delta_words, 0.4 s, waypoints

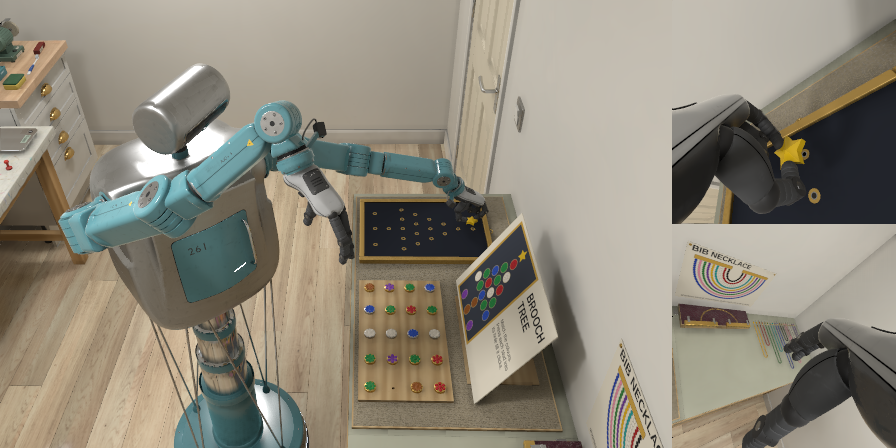R -36 766 851, 0 100 0, 61 0 -79, 96, tips 15 -12 123, 21 106 124, 4 106 125. L 390 1337 1547, 0 100 -1, -97 -1 -23, 9, tips 17 -30 107, 18 -63 108, 6 -45 63. Base. Camera 1386, -2 65 76, 100 3 0

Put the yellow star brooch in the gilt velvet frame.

R left 1 L right 6 down 1 away 6 tipaway 1 ccw 1 close 9t501496498i501506497m500500500 B500500500
